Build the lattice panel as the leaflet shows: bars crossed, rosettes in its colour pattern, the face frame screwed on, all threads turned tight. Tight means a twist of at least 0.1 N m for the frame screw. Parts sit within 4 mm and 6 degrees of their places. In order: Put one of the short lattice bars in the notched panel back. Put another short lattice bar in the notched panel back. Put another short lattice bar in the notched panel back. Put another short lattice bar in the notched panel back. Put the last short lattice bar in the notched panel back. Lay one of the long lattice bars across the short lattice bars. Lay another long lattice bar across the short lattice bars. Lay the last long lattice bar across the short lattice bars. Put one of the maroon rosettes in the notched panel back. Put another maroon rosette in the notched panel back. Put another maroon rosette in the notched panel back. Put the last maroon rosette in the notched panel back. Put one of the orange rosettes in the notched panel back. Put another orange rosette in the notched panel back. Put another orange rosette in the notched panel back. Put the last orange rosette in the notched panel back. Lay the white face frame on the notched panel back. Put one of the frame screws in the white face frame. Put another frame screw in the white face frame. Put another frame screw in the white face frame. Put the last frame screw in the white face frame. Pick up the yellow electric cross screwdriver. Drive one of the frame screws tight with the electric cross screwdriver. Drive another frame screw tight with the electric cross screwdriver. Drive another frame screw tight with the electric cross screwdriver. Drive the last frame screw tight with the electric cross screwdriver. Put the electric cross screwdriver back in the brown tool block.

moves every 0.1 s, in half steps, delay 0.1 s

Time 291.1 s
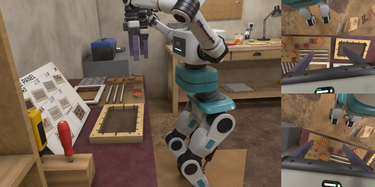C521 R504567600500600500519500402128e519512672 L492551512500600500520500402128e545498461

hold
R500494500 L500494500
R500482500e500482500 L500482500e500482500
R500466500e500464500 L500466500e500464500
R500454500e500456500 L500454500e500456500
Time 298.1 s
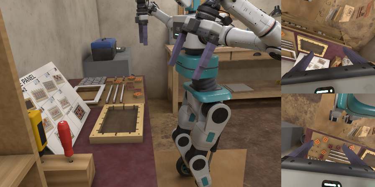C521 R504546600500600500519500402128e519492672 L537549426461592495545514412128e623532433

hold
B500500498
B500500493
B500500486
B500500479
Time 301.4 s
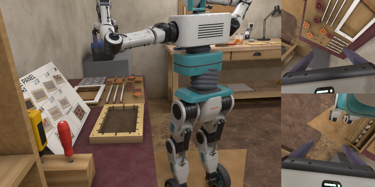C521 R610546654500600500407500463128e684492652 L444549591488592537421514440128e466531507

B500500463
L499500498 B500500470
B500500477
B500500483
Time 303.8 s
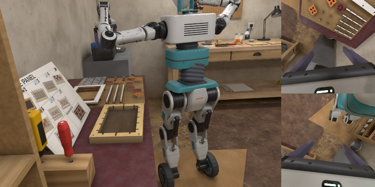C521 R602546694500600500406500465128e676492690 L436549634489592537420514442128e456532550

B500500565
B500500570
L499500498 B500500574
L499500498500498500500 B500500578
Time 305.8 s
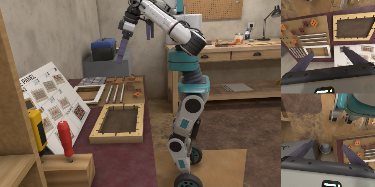C521 R517546672500600500477500403128e561491732 L475549501462592511504514401128e556532471

hold
hold
hold
hold
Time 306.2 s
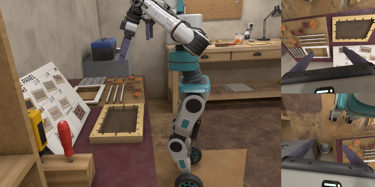C521 R516546672500600500478500402128e559492732 L476549499462592511505514401128e558532470

L490502514501500504460
L477506531503500508460
L464514553506500517460
L452520570511502526460
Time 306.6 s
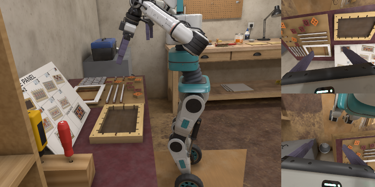C521 R516546672500600500478500402128e559492732 L471550506456589513504516401104e558531470

L446526583514504523460
L445532590514504510460
L445538591508504493460
L447542591502504480469
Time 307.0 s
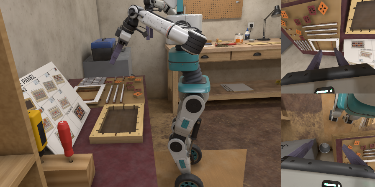C521 R516546671500600500478500402128e559492732 L461556522449584521500524403042e555530470

L448542588493502475500
L452542587489502474500
L451542585487502475500e362470559
L451542585487502475500e369472574
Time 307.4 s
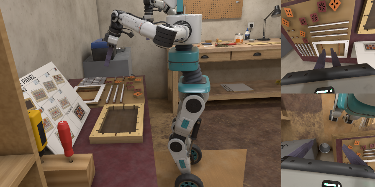C521 R516546672500600500478500402128e559491731 L450565541467593517503519402022e526523475

L449540584486500477500e378476587
L451542585486500479500
L450540586488502483500
L450540586490502484500
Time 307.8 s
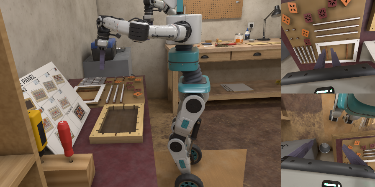C521 R516546672500600500478500402128e559492731 L439574559484598507505508400022e499518494

L448538586493502487500
L448538588496502489500
L446542587497502491500
L446548583497502492500
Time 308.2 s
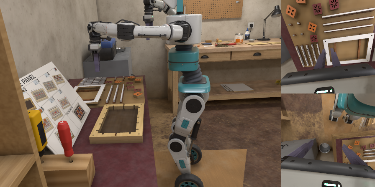C521 R516546671500600500478500402128e559492731 L428583578495600502504502400022e483519518

L453562572498502494500
L463572558499502496500
L476564534
L489546512501500502500e499518522
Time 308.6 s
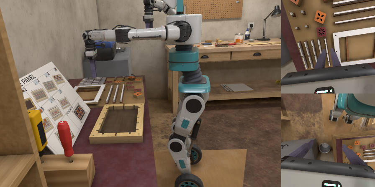C521 R516546672500600500478500402128e559492731 L419596592501600500503500400022e477526544

L494522502e502504499
hold
L498500501
hold
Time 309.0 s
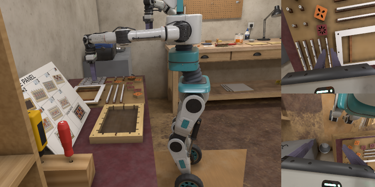C521 R516546672500600500478500402128e559492732 L418601593500600500503500400022e477528547

L500504500
L500518500
L501534502
L501540502
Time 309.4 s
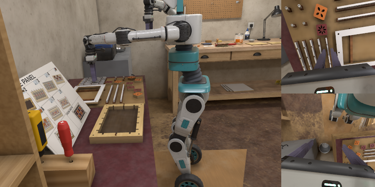C521 R516546672500600500478500402128e559492732 L418603593500600500503500400022e477529547

L499534503
L500520500
hold
hold
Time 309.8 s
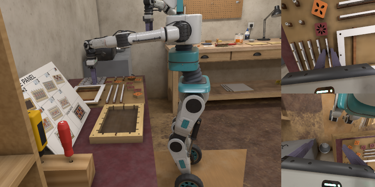C521 R516546672500600500478500402128e559492732 L418609593500600500503500400022e477533548

L500500500500500500478
hold
hold
hold
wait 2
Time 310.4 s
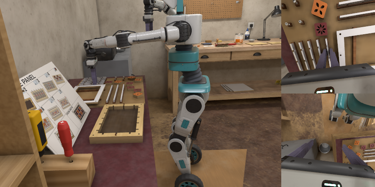C521 R516546672500600500478500402128e559492731 L418609593500600500503500400006e477533548

L500498500
L500488500
L499478498
L504470492
